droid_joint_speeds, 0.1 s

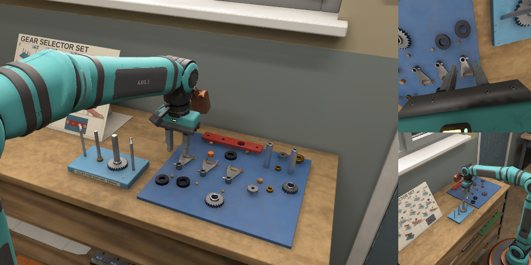R joints 22 -2 109 1 73 -5, 585 -212 76, 1 1 -100, 30 95 1, 36. Base. Camera -205 -327 619, 85 6 -52, 9 -100 3

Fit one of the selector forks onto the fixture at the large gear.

[0.01, 0.02, 0.03, 0.00, -0.05, -0.01, 0.67, 0.000, 0.000, 0.00]
